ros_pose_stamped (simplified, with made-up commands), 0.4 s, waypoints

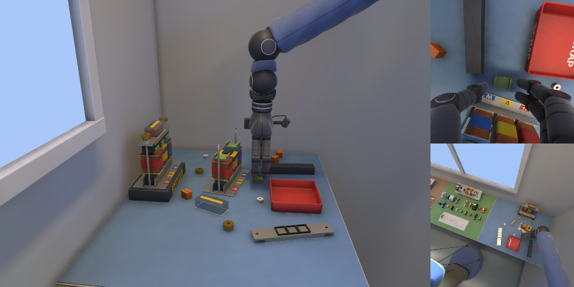R 641 -659 899, 2 0 -100, -15 99 0, 54, tips 0 -39 176, 15 38 178, -15 37 178. Base. Camera 562 317 1322, 20 -92 -34, -98 -21 -1
pose: {position: {x: 0.6413, y: -0.6594, z: 0.8987}, orientation: {x: -0.078, y: 0.997, z: 0.000, w: 0.010}}
gripper: {position: 0.0538}
thumb: {thumb_x: 0.0000, thumb_y: -0.0388, thumb_z: 0.1763}
index: {index_x: 0.0152, index_y: 0.0375, index_z: 0.1782}
middle: {middle_x: -0.0152, middle_y: 0.0375, middle_z: 0.1778}
base: {forward: 0.0000, left: 0.0000, turn_left: 0.000}

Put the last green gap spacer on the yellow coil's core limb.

pose: {position: {x: 0.6421, y: -0.6596, z: 0.8935}, orientation: {x: -0.028, y: 1.000, z: 0.001, w: 0.000}}
gripper: {position: 0.0539}
thumb: {thumb_x: 0.0000, thumb_y: -0.0389, thumb_z: 0.1763}
index: {index_x: 0.0152, index_y: 0.0377, index_z: 0.1781}
middle: {middle_x: -0.0152, middle_y: 0.0380, middle_z: 0.1777}
